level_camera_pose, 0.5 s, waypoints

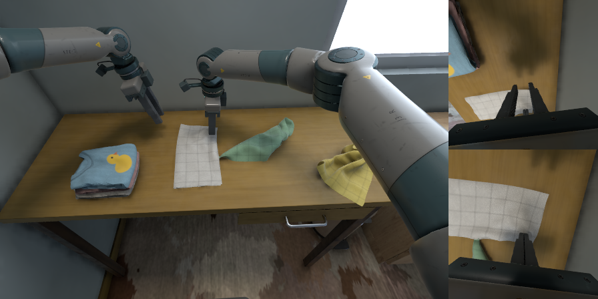R -44 564 582, -5 100 -1, -5 0 100, 1. L -226 498 584, 25 97 1, -5 0 100, 30. Base. Head -3 49. Camera 1419, 0 76 66, 100 0 0
R489641395495600499495500600001 L443624396525597501495500600030 B500500500 E500500

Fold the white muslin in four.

R489640398495600499495501600014
